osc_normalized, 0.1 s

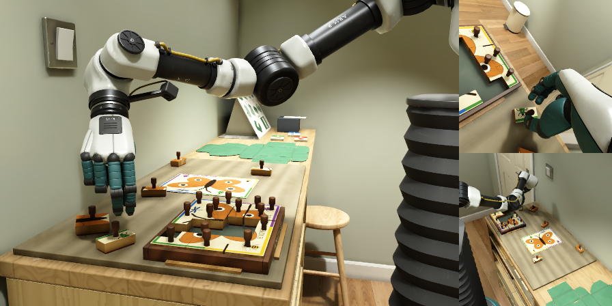R 495 -492 83, -1 1 -100, 67 74 0, 26, tips 15 27 124, 24 67 126, 7 68 125, -10 40 66, -22 39 59. Base. Camera 902 -29 277, -82 -54 -19, -55 84 1

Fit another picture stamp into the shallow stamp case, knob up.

[0.016, -0.006, -0.017, -0.004, 0.002, -0.023, 0.45, 0.000, 0.000, 0.000, 0.000, 0.000, 0.000, 0.000, 0.000, 0.000, 0.000, 0.000, 0.000, 0.000, 0.000, 0.000, 0.000, 0.000, 0.000]
